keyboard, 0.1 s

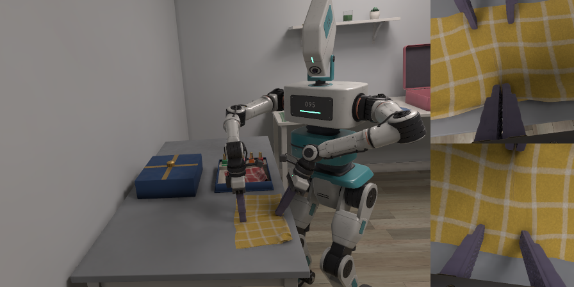R 54 634 1117, 6 100 -1, -6 0 -100, 56. L 192 630 1110, -47 88 3, 6 0 100, 3. Base. Camera 648, -2 29 96, 100 8 0

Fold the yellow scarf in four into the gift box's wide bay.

R> r1 x10 L> r1 s1 x3
